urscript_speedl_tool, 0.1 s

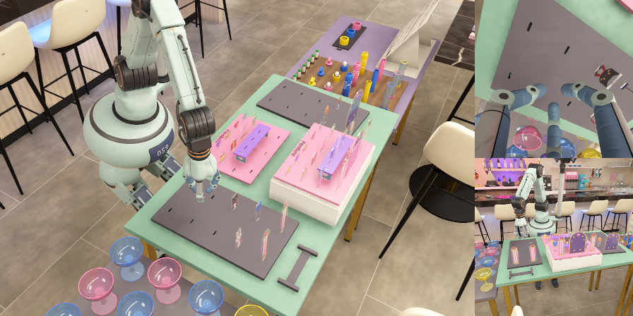R -91 922 820, 0 100 -1, 86 0 -52, 25, tips 0 -21 146, 18 10 146, -18 10 146. Base. Camera 1019, 1 69 72, 100 -1 0

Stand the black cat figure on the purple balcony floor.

speedl(in_tool([0.000, 0.000, 0.000, 0.00, 0.00, 0.00]), a=5)
rq_move(209)
set_thumb([0.000, 0.000, 0.000])
set_index([0.000, 0.000, 0.000])
set_middle([0.000, 0.000, 0.000])
set_base([0.047, 0.029, 0.00])
